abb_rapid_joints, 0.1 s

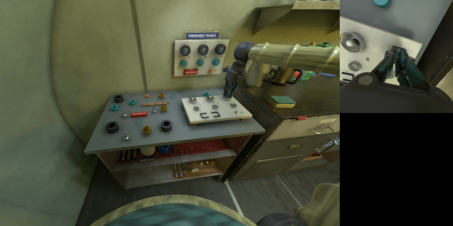R joints 143 61 42 104 -67 -86 31, 681 -446 81, 0 0 -100, 0 -100 0, 7. Torso joints 398. Base. Head -8 40. Camera 135 -13 436, 76 -10 -64, -14 -99 0
MoveAbsJ [143.4,61.4,42.2,103.5,-67.4,-86.5,31.0], vmax, fine, tool0;
g_MoveTo 7.3;
Set_torso [398.3];
Set_base [0.0,0.0,0.0];
Set_head [-7.9,40.1];

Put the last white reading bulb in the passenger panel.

MoveAbsJ [143.4,61.3,42.2,103.4,-67.3,-86.5,30.9], vmax, fine, tool0;
g_MoveTo 26.5;
